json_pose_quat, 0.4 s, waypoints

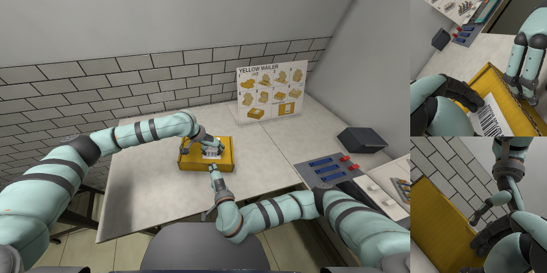R 350 -27 903, 66 13 -74, 73 14 67, 24, tips 12 21 104, 18 57 105, 4 56 105. L 422 -27 936, 3 -1 -100, -6 100 -1, 47, tips 12 -11 105, 18 -68 105, 3 -72 106. Base. Head 0 46. Camera 108 0 1422, 64 0 -77, 0 -100 0
{"right": {"position": [0.350, -0.027, 0.903], "rotation": [0.229, 0.593, 0.720, 0.277], "gripper": 0.024, "thumb": [0.012, 0.021, 0.104], "index": [0.018, 0.057, 0.105], "middle": [0.004, 0.056, 0.105]}, "left": {"position": [0.422, -0.027, 0.936], "rotation": [0.015, -0.032, 0.999, -0.006], "gripper": 0.047, "thumb": [0.012, -0.011, 0.105], "index": [0.018, -0.068, 0.105], "middle": [0.003, -0.072, 0.106]}, "base": [0.000, 0.000, 0.000], "head": [0.002, 0.804]}

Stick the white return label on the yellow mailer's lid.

{"right": {"position": [0.352, -0.027, 0.902], "rotation": [0.229, 0.594, 0.720, 0.276], "gripper": 0.026, "middle": [0.004, 0.062, 0.107]}, "left": {"position": [0.415, -0.026, 0.931], "rotation": [0.010, -0.010, 1.000, -0.002], "gripper": 0.032, "thumb": [0.013, -0.019, 0.104], "index": [0.018, -0.062, 0.105], "middle": [0.003, -0.069, 0.105]}}
